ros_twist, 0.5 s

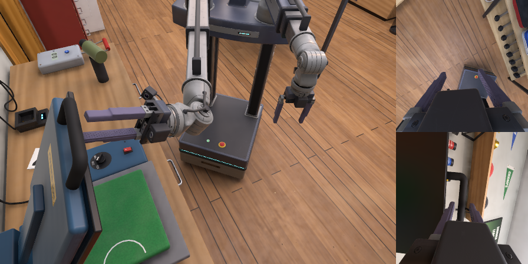R 1006 -7 1291, 73 -49 48, -34 35 87, 36. L 519 340 938, 0 0 -100, 34 -94 0, 80. Camera 1193 249 1596, -60 -22 -77, -35 94 -1

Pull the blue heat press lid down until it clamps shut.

right_twist: {linear: {x: 0.052, y: -0.034, z: 0.036}, angular: {x: -0.13, y: -0.14, z: -0.01}}
right_gripper: {position: 0.036}
left_twist: {linear: {x: 0.001, y: -0.001, z: 0.000}, angular: {x: 0.00, y: 0.00, z: 0.00}}
left_gripper: {position: 0.080}
